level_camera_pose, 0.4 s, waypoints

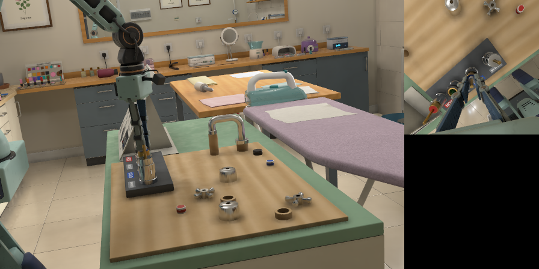R -193 315 1252, 1 100 0, -26 0 -97, 17. Base. Camera 436, -2 24 97, 99 10 0
R452579563501600500474500403017 B500500500

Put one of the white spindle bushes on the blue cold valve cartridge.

R452579563501600500473500404009
